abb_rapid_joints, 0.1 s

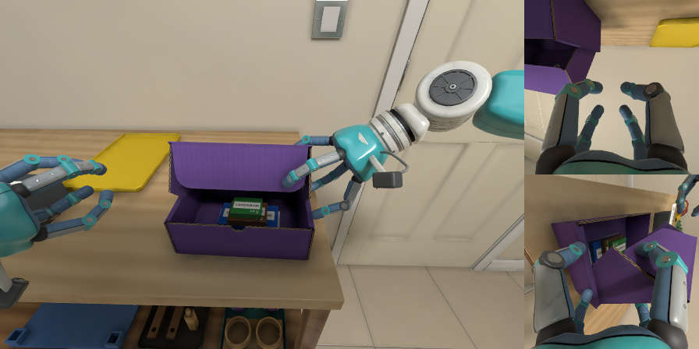R joints 44 42 -56 94 94 -48 1, 445 -67 113, 3 76 -65, 78 38 49, 93, tips 0 -52 123, 51 0 123, 0 54 123, -52 0 123. L joints 5 62 -53 132 -44 -43 49, 394 232 155, 92 -33 -23, 6 68 -73, 38, tips 0 26 123, 25 0 123, 0 -25 123, -25 0 123. Torso joints 582. Base. Head 0 36. Camera 163 0 333, 81 0 -58, 0 -100 0
T_ROB_R: MoveAbsJ [43.6,42.1,-56.4,94.4,94.4,-47.9,1.2], vmax, fine, tool0;
T_ROB_R: g_MoveTo 92.7;
T_ROB_R: Set_thumb [0.0,-52.3,123.2];
T_ROB_R: Set_index [51.0,0.0,123.2];
T_ROB_R: Set_middle [0.0,53.8,123.1];
T_ROB_R: Set_ring [-52.3,0.0,123.0];
T_ROB_L: MoveAbsJ [5.0,62.1,-53.2,132.5,-44.4,-43.2,49.4], vmax, fine, tool0;
T_ROB_L: g_MoveTo 37.6;
T_ROB_L: Set_thumb [0.0,25.7,123.2];
T_ROB_L: Set_index [25.4,0.0,123.0];
T_ROB_L: Set_middle [0.0,-25.4,123.2];
T_ROB_L: Set_ring [-25.3,0.0,123.3];
Set_torso [582.2];
Set_base [0.0,0.0,0.0];
Set_head [0.0,35.5];

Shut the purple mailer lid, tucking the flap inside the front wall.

T_ROB_R: MoveAbsJ [42.3,43.8,-58.7,99.0,85.2,-43.5,4.2], vmax, fine, tool0;
T_ROB_R: g_MoveTo 80.5;
T_ROB_R: Set_thumb [0.0,-52.6,123.2];
T_ROB_R: Set_index [42.6,0.0,123.1];
T_ROB_R: Set_middle [0.0,49.4,123.4];
T_ROB_R: Set_ring [-52.6,0.0,123.0];
T_ROB_L: MoveAbsJ [4.7,64.5,-54.3,132.5,-47.4,-44.6,43.5], vmax, fine, tool0;
T_ROB_L: g_MoveTo 37.4;
T_ROB_L: Set_thumb [0.0,25.8,123.2];
T_ROB_L: Set_index [25.0,0.0,123.3];
T_ROB_L: Set_middle [0.0,-25.5,123.1];
T_ROB_L: Set_ring [-25.5,0.0,123.2];
Set_head [0.1,35.5];
